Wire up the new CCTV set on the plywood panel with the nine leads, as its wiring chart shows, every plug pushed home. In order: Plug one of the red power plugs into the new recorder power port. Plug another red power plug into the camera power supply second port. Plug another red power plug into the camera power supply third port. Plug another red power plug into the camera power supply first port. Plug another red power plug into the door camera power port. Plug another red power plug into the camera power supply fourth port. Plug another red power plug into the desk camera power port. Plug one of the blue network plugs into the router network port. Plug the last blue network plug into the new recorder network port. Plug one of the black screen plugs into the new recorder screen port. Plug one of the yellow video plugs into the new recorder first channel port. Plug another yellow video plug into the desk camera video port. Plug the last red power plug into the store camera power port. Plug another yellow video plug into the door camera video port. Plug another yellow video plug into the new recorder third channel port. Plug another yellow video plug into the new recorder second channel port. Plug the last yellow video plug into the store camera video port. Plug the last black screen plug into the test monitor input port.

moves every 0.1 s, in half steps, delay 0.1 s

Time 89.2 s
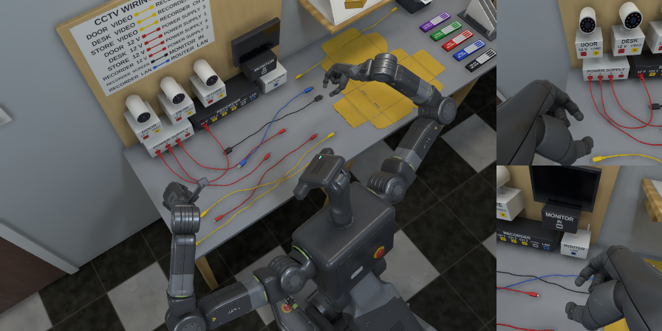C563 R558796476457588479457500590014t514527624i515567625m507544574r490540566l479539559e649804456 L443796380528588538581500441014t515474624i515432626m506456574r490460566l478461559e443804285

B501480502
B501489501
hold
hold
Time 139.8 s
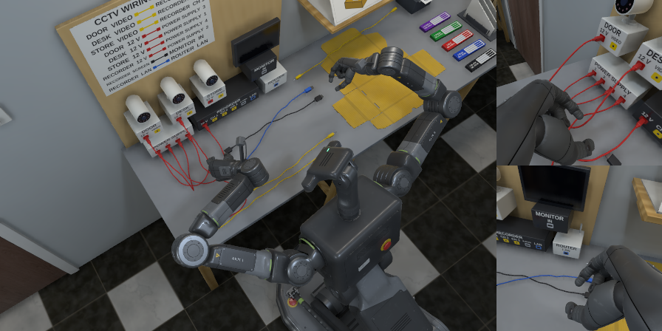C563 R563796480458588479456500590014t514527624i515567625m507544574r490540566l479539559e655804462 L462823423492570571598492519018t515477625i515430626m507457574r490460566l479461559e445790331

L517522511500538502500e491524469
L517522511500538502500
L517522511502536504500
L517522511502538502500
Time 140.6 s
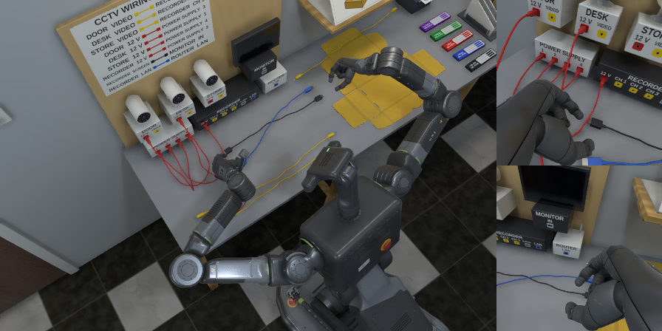C563 R563796480458588479456500590014t514527624i515567625m507544574r490540566l479539559e655804462 L471833429528569567594496465018t515477625i515430626m507457574r490460566l479461559e442802320

L517522513502538502500
L517522513502536502500e497514492
L517522513500536502500e498506498
L515518513500534502500e498506504
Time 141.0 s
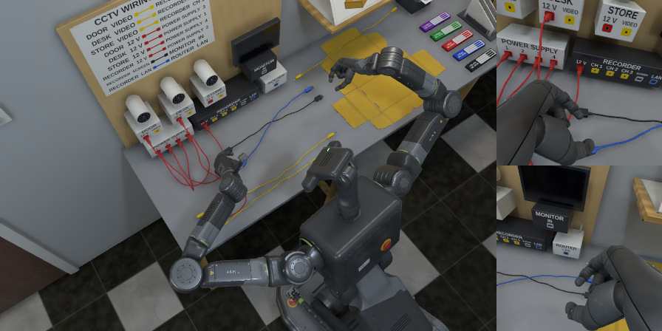C563 R563796480458588479456500590014t514527624i515567625m507544574r490540566l479539559e655804462 L475838432543570557581498441018t515477625i515430626m507457574r490460566l479461559e441806318

L513516511502528502500e498506506
L513510509502524502500
L510510505500518502500
L506506504500512500500
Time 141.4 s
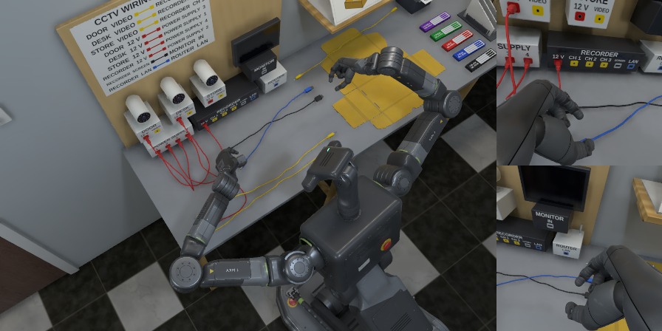C563 R563796480458588479456500590014t514527624i515567625m507544574r490540566l479539559e655804462 L478842434553570547566500425018t515477625i515430626m507457574r490460566l479461559e441806319

hold
hold
hold
hold
hold
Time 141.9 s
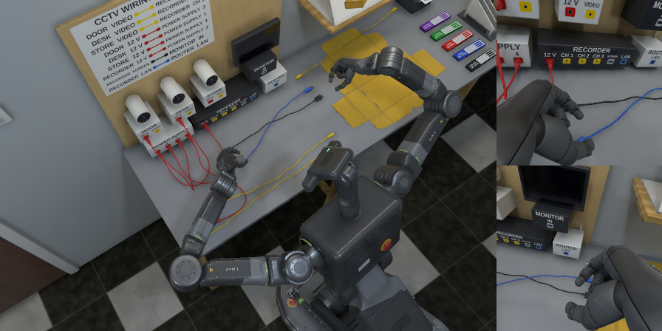C563 R563796480458588479456500590014t514527624i515567625m507544574r490540566l479539559e655804462 L479843435556570544562500422018t515477625i515430626m507457574r490460566l479461559e441807319

B500494499
B499484497
L504498502 B499472494
B498462492
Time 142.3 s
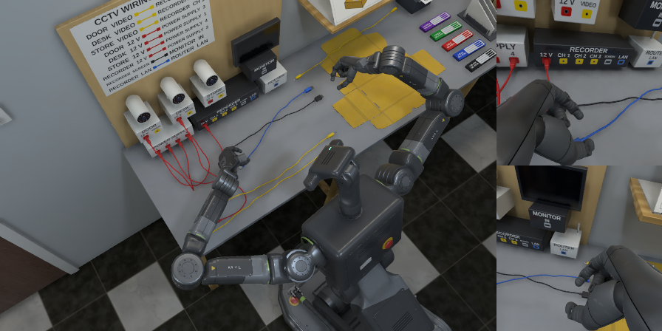C563 R566795482458588479457500590014t514527624i515567625m507544574r490540566l479539559e658804464 L482843437556570544562500422018t515477625i515430626m507457574r490460566l479461559e443807322

L508498503 B497453490
B497446488
B497440487
B497437487
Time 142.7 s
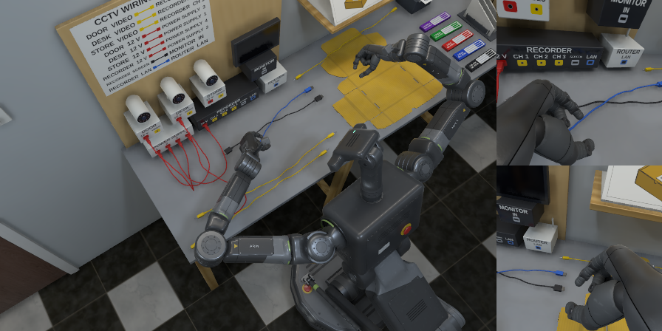C563 R589796496457588481460500592014t514527624i515567625m507544574r490540566l479539559e677804473 L504843454557570542559500419018t515477625i515430626m507457574r490460566l479461559e458807338

B496437487
B496437487
B497440487
B497445488
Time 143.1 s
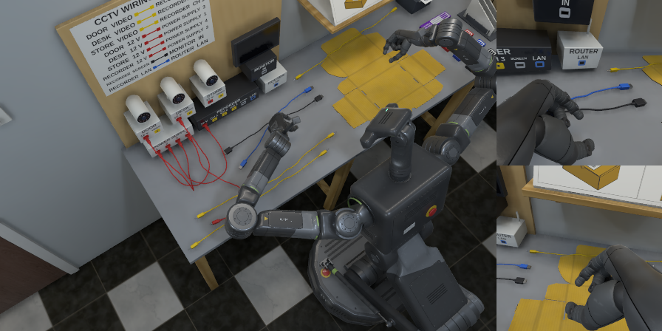C563 R618796512456588482463500593014t514527624i515567625m507544574r490540566l479539559e705804485 L531843473559571540556500417018t515477625i515430626m507457574r490460566l479461559e481807359

B497451489
B498461492
B499471494
B499482496
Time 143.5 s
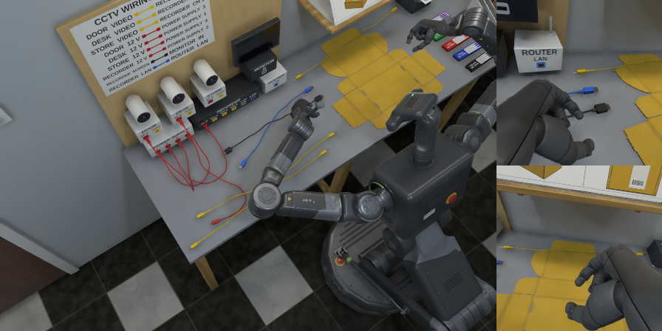C563 R639796523455588483466501594014t514527624i515567625m507544574r490540566l479539559e727804494 L551843487560571538554500416018t515477625i515430626m507457574r490460566l479461559e499807375

B500492498
hold
hold
hold
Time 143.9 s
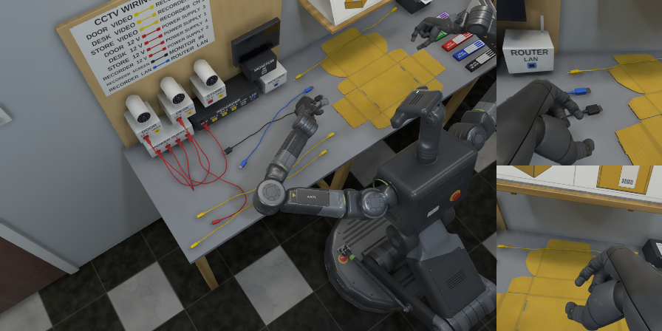C563 R641796525456588484467500594014t514527624i515567625m507544574r490540566l479539559e731803496 L553843489560570538553500415018t515477625i515430626m507457574r490460566l479461559e503807378

hold
hold
hold
hold
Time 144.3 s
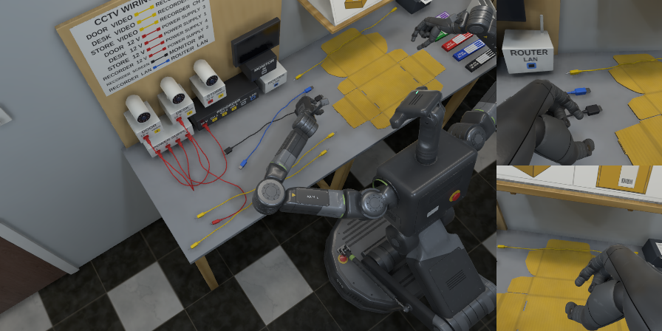C563 R642796525455588484467500594014t514527624i515567625m507544574r490540566l479539559e732804496 L554843489560570538553500415018t515477625i515430626m507457574r490460566l479461559e503807379

L489498515
L477498536
L464498555
L457498568
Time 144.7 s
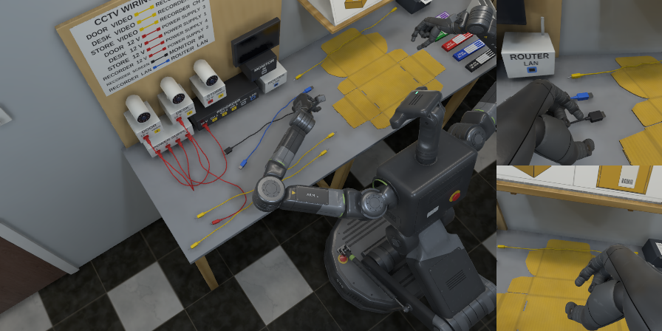C563 R642796525455588484467500594014t514527624i515567625m507544574r490540566l479539559e732804496 L551843494560570537553500415018t515477625i515430626m507457574r490460566l479461559e503807381

L453496570
L455498568e511496557
L461502559
L470508547
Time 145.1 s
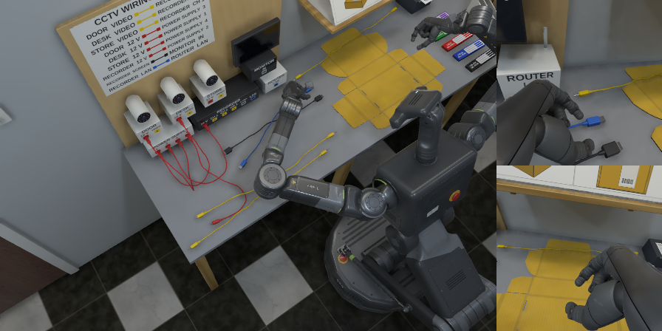C563 R642796525456588484467500594014t514527624i515567625m507544574r490540566l479539559e732804496 L541843509560571537553500415018t515477625i515430626m507457574r490460566l479461559e504807392

L482518526
L493524509
L498518498
L500506496
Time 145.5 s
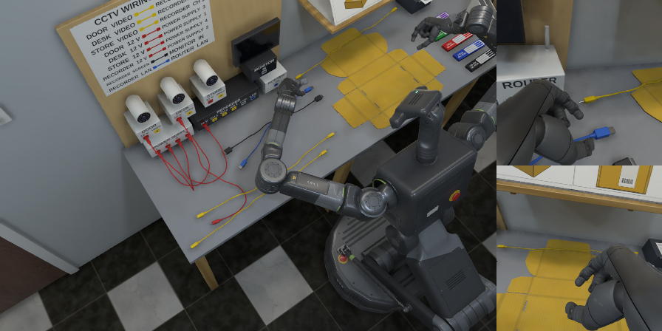C563 R642796525455588484467500594014t514527624i515567625m507544574r490540566l479539559e732804496 L538848514560571537553500415018t515477625i515430626m507457574r490460566l479461559e505809398

hold
L500498498
hold
L508504505498498504500
L523512516497498508500
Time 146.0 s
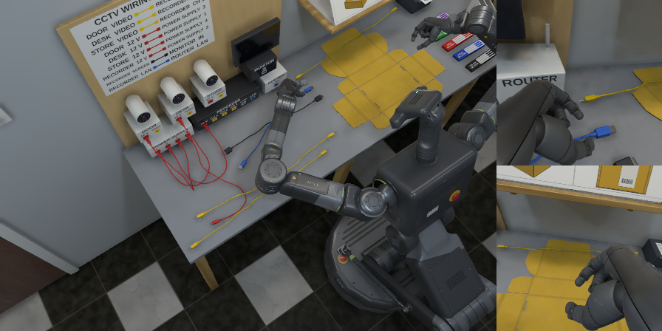C563 R642796525455588484467500594014t514527624i515567625m507544574r490540566l479539559e732804496 L538848514560570538553500415018t515477625i515430626m507457574r490460566l479461559e505809398

L534520525495500510500
L536526527493500511500
L530530522t501493500i500506500
L517528511498500504500
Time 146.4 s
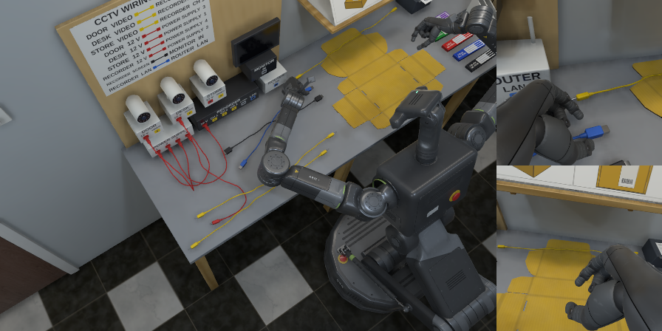C563 R642796525455588484467500594014t514527624i515567625m507544574r490540566l479539559e732804496 L544853519555576535553500415018t515477625i515430626m507457574r490460566l479461559e508808405

L506520504t500493500i500506500
L502508498t500495500i500507500
Lt499495499i500506499
Lt500485495i502515495m500500498r500500498l500500498
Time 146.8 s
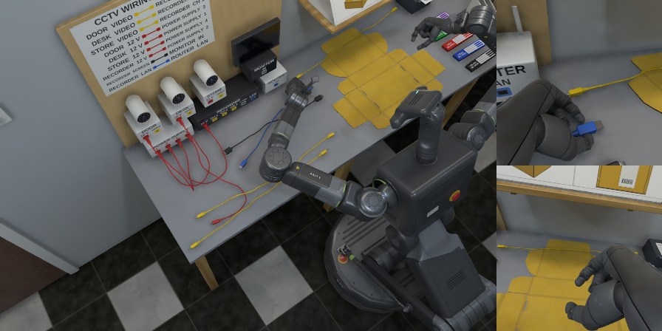C563 R642796525455588484467500594014t514527624i515567625m507544574r490540566l479539559e732804496 L546856520554577535553501415008t516470625i515438626m507457574r490460566l479461559e509809408

Lt500483494i503516494m500500497r500500497l501500497
L500504498t499485495i502514495m500500497
Lt500480493i503519492m500500497r500500497l501499497
Lt500479493i503520492m500500497r500500497
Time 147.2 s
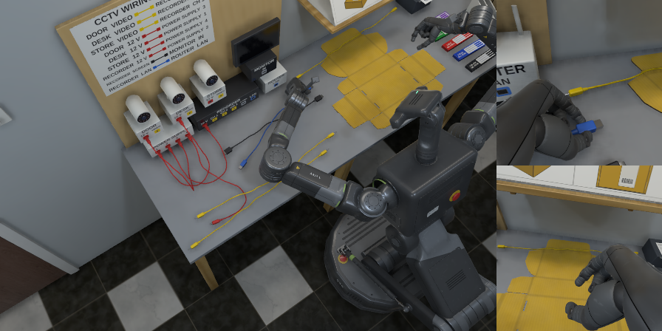C563 R642796525455588484467500594014t514527624i515567625m507544574r490540566l479539559e732804496 L546856521554577535554501416002t517466624i516441625m507456572r490460563l479461557e509809408

Lt500480493i503519493m500500497r500500497l500500498
Lt500482493i503518493m500500497r500500497l500500498
Lt500484494i503516494m500500497l500500498
Lt500486495i503513495m500500497r500499497l500499498
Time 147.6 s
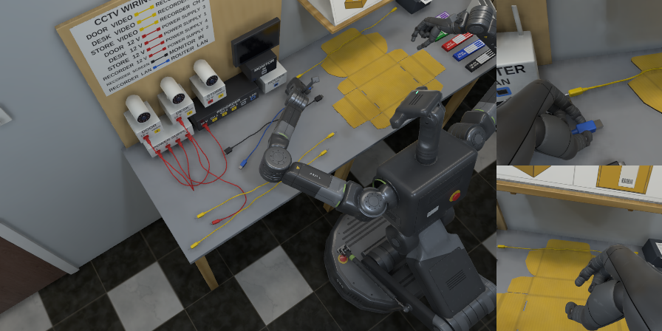C563 R642796525455588484467500594014t514527624i515567625m507544574r490540566l479539559e732804496 L546856521554577535554501416002t517466624i516442625m507456567r490460559l479460553e509809408

Lt499488496i502512496m500500497
L500498496i501511496m500500497l500499499
L500476496i501512496m500499498r499499499l500499499e502484498
L500452494500496500500t500489497e504470496
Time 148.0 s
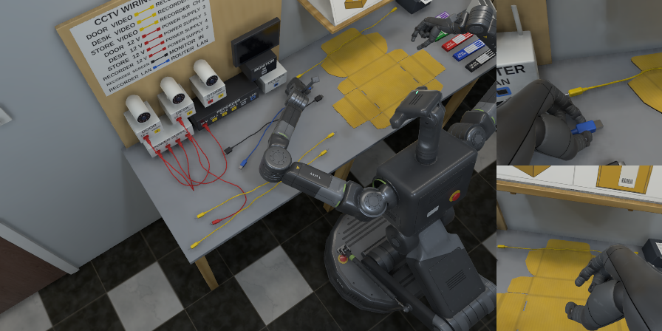C563 R642796525455588484467500594014t514527624i515567625m507544574r490540566l479539559e732804496 L546856521554577534553500416002t516466624i516441625m507456564r491459557l479459552e509809408

L504442478500486500500t501492498i502508497r499499499e501462482
L507454459502474500500t501496499i501505498r500499500e496468470
L506472451502464500500m500500502r500499501l500500501
L504486452502462500500t501493498i501507498r500500502l501501502
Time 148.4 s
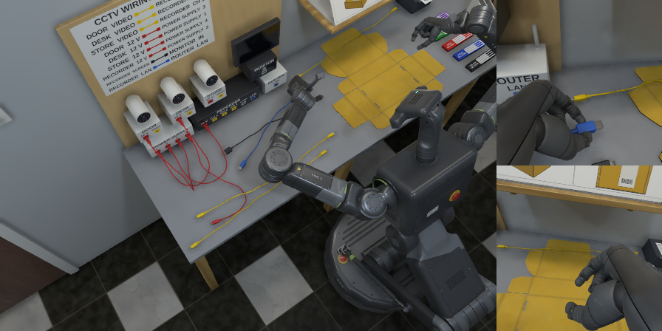C563 R642796525455588484467500594014t514527624i515567625m507544574r490540566l479539559e732804496 L546847516549577542564501423004t516466624i516440625m507455563r490458556l478458551e509802404

L501492458502460500500t501490497i501510497r500500501l501500501
L497496464504460500500t501486496i502514496m500500499r500500499
L492496473504462500500t501485495i502516495r500499498l500499499
L488498477502462500500t502484495i503517494
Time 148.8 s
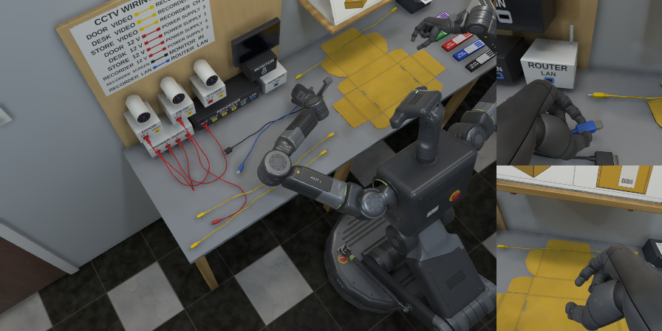C563 R642796525455588484467500594014t514527624i515567625m507544574r490540566l479539559e732804496 L546845508535576556583503445003t516466624i516441625m507455564r490458557l479459552e508801401

L487500483502462500500i503516494l500500499
L487502485502460500500t501487496i502513495m499500499e515490531
L485504485502460500500t501490497i501510496
L485502485502460500500t501493498i501507498
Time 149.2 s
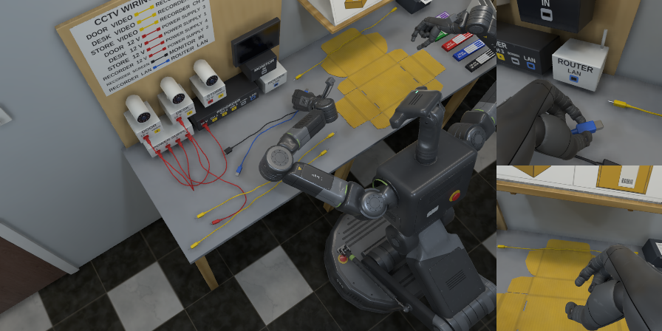C563 R642796525455588484467500594014t514527624i515567625m507544574r490540566l479539559e732804496 L542846505518574564595503470003t516466624i516441625m506455563r490457556l478458551e509800405

L485502487502462500500t501494498i501506498
L485500487502462500500t501492498i501508498m500500501
L485500487502462500500t501493498
L485500487502460502500i501508498
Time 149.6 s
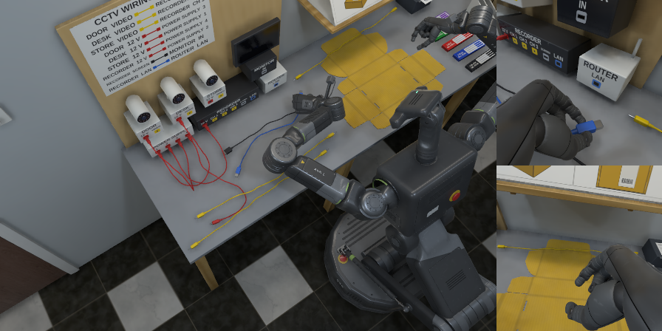C563 R642796525455588484467500594014t514527624i515567625m507544574r490540566l479539559e732804496 L538846503499573568600503498003t516466624i516440626m506455563r490457556l478458551e512800411

L483502487502460502500t501496499i501504498m500500501r500501501l500501501
L483502487502462500500m500500503r500501503l501501502
L483502487502462500500m500501503l501501503e525492534
L485502489502460500500t500495499i500507499e533474535
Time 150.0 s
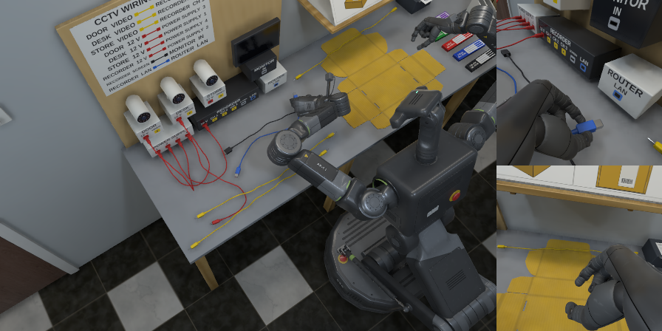C563 R642796525455588484467500594014t514527624i515567625m507544574r490540566l479539559e732804496 L534847501480572566597503526004t517466624i516440625m506456565r490458558l479459553e516800419

L482502497502462500500t500492498i501510498l500499500e535474535
L475504508502466500500t501491497i502511497m500499498r500499498l500499498e535478533
L464512529500478500500t500492498i501508497e535480531
L459514545500490500500t501494498i501506498e528490528
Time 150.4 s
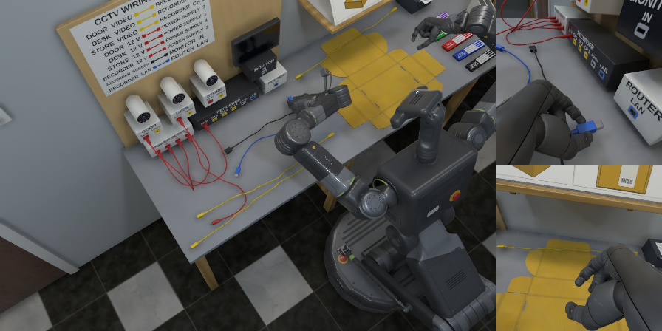C563 R642796525455588484467500594014t514527624i515567625m507544574r490540566l479539559e732804496 L529848501464571560587503550003t517467624i516441626m506456565r490458558l478459553e523795426

L464512547i500505499l500500501e518508525
L473502538i501506498m500500501r500501501e511510517
L485498519i501507498
Lt500495499i501505498
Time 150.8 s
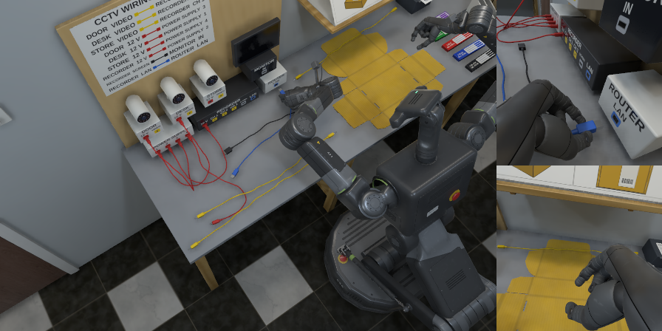C563 R642796525455588484467500594014t514527624i515567625m507544574r490540566l479539559e731804496 L522850511462571559585503552004t517466624i516441626m506455565r490458558l478459553e527795430

Lt500496499m500501501r500500501l501501501
hold
Lt500494499i500506499
L496496502t500493498i501507498
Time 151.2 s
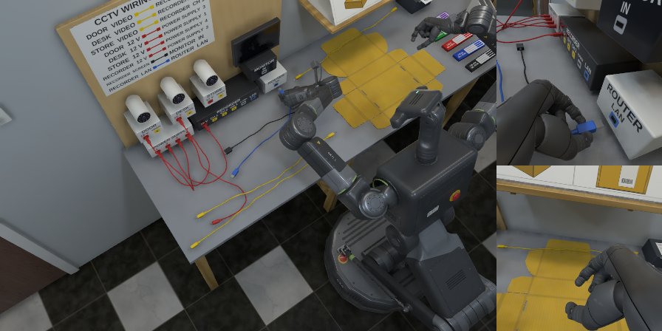C563 R642796525455588484467500594014t514527624i515567625m507544574r490540566l479539559e732803496 L522850511462571559586503551004t517467624i516441625m506456566r490458559l479460554e527795430

L493494509500498500500m500499499r500500499l500499499
L493494511i501506498
L493496511500498500500t501495499
L493496509m500501501
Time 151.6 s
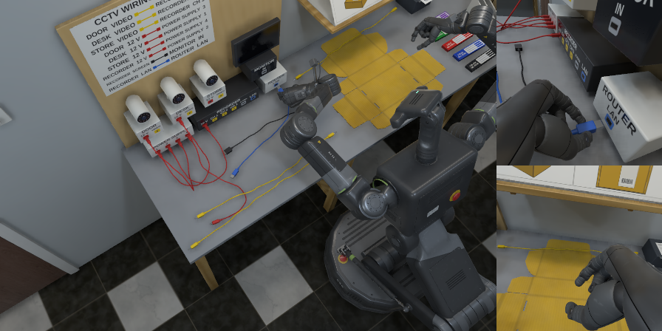C563 R642796525455588484467500594014t514527624i515567625m507544574r490540566l479539559e732803496 L521850513462572558585503552004t517466624i516441626m506455565r490458558l478459553e528795431

L493496507r500500501l500501501
L493496507
L493498507
L494498506t500495499i500505499m500500501
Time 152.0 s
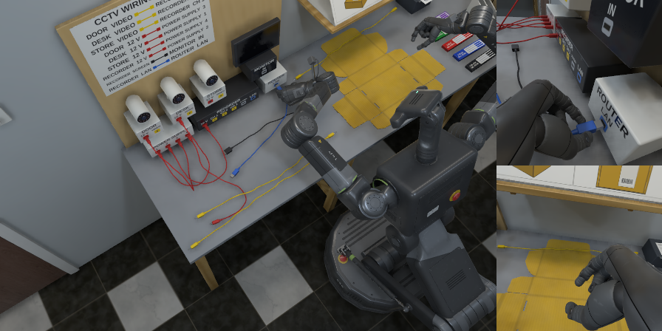C563 R642796525455588484467500594014t514527624i515567625m507544574r490540566l479539559e732803496 L519850515461572558585503553003t517467625i516441626m506456566r490458559l478460554e529796432

L496498504
L496496502r500500501l501500501
Lm500500501
L498498500
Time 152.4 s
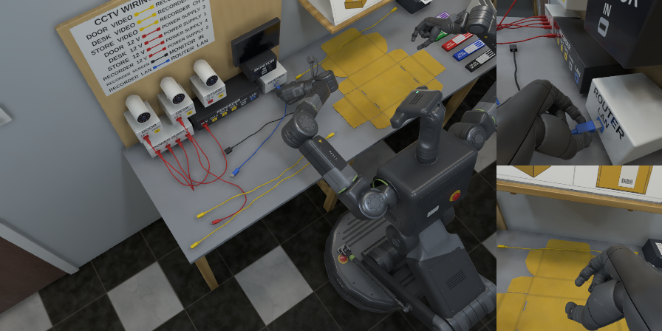C563 R642796525455588484467500594014t514527624i515567625m507544574r490540566l479539559e732803496 L518849516461572558585503553003t516467625i515440626m507456567r490458560l479460554e529796433

hold
Lt501497499i500504498
Li501503499m500500501r500501501l500500501
Lt500498499m500500502r500501502
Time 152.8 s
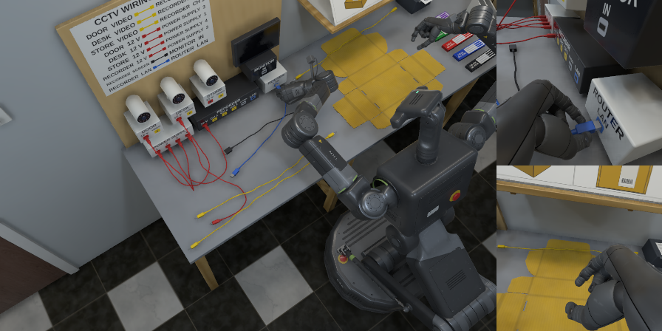C563 R642796525455588484467500594014t514527624i515567625m507544574r490540566l479539559e732803496 L518850516461572558585503553003t516467624i516440626m507456568r490458560l479460555e529796433

L498496500t501495499i501506499
L498494502502496498500t502487496i502514495r499500500
L498494504504492494500t504477492i504524490m500500498r499499498l500500499
L498498504505488492500t504473489i505527487m500500497r500500497l500500498
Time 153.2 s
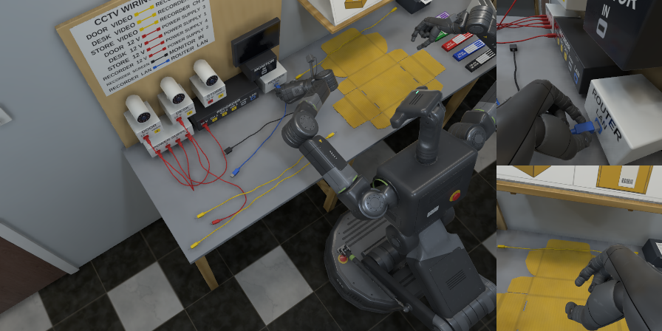C563 R642796525455588484467500594014t514527624i515567625m507544574r490540566l479539559e732803496 L518849517461572558584502554002t515466624i516441625m507456570r490459562l479460556e530796433

L496498506505488492500t505470487i506529485m500500497r500499497
L497500508505488492500m500500497r500499497l501499498
L495498508507486491500m500500497l500499498
L495498510507486491500r500499498l500499498
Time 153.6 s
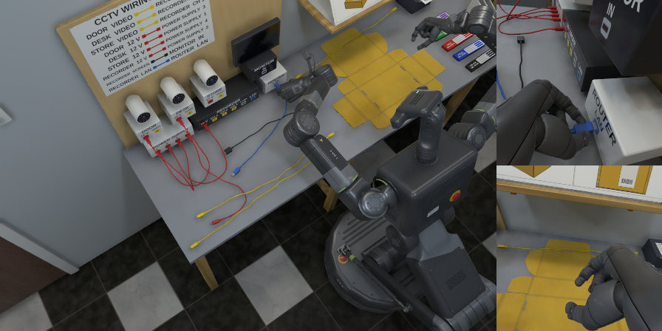C563 R642796525455588484467500594014t514527624i515567625m507544574r490540566l479539559e732803496 L518849518460572557579495561001t514465624i516442625m507456566r490458558l479459553e531798435

L493500513507488491500t507471487m500499498r500499498
L493500513506490494500
L491500513504494496500
L493500511
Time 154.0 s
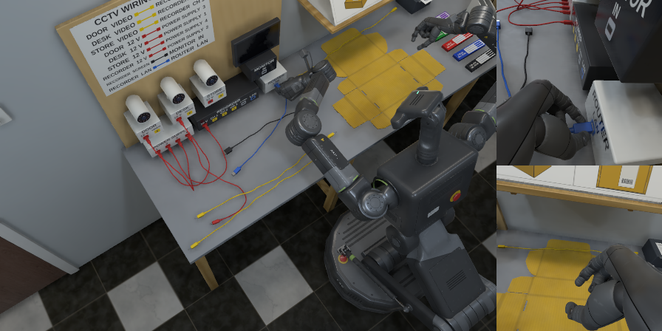C563 R642796525455588484467500594014t514527624i515567625m507544574r490540566l479539559e731803496 L517849519459572556573488568001t513464624i516441625m507455563r490457556l478458552e533799437

L495500508502500500500
Lt510472488i506529486m500500499l500500499
hold
hold
L498500502t511473488
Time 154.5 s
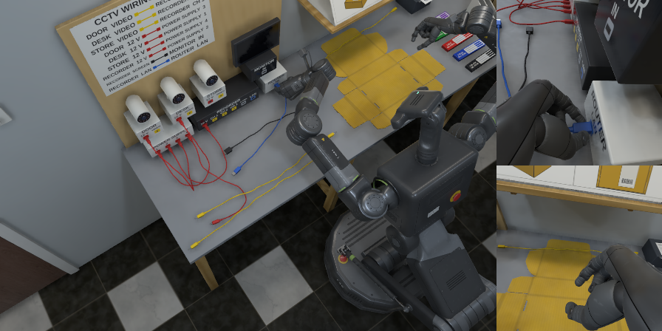C563 R642796525455588484467500594014t514527624i515567625m507544574r490540566l479539559e731803496 L517849519459572556572488568001t512463623i516440625m507455563r490457556l478458551e533800438

L500498498500500500500t509479492i504523491
L500498498t502493498i501508498
Lt499500500i499500500
L498496500t498502500i498499500
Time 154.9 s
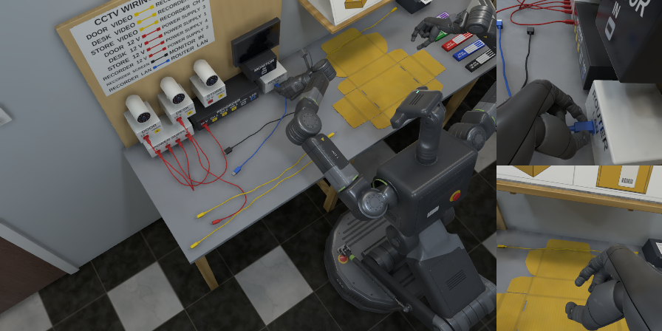C563 R642796525455588484467501594014t514527624i515567625m507544574r490540566l479539559e731803496 L517849519459573555572488569001t514463624i518439626m507455562r490457556l478458551e533799437

Lt500502500i499499499
Lt500502500i499499499
Lt501506500i499496499m500500502r500501501l500501501
Lt501509500i499492499r500501502l501503503
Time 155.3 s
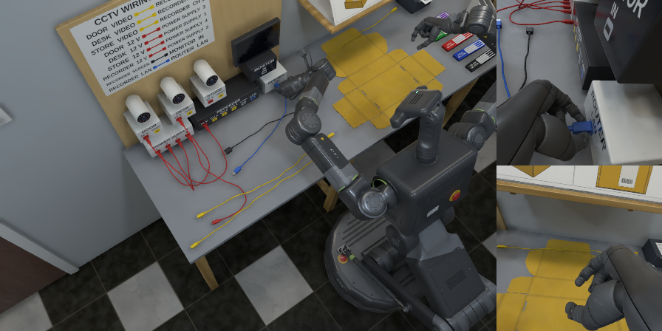C563 R642796525455588484467500594014t514527624i515567625m507544574r490540566l479539559e732803496 L517849519459572556572488568005t512466624i515437626m507455562r490457556l478458551e533799437

Lt502507501i500494500m500500505r500502506l500501504
Li500498500m500503506r500501504l501501503
Lm499502508l501500505
Lt501501500m499500506r500502503
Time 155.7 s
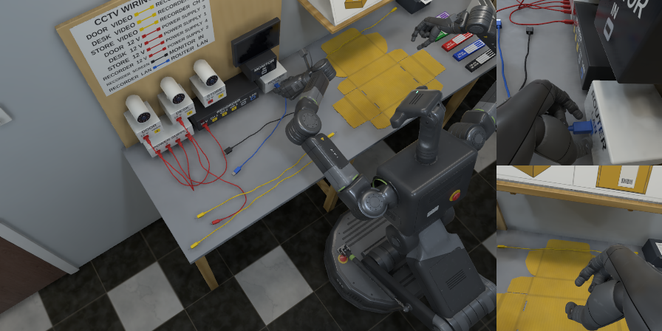C563 R642796525455588484467500594014t514527624i515567625m507544574r490540566l479539559e732803496 L517849519459572556572488568016t514474624i515430625m507456568r490459561l478460554e533799437

Lr500502503l500500504
Lr500501503l500500502
Lm500500501
Lm500500501r500499501
Lr500499501
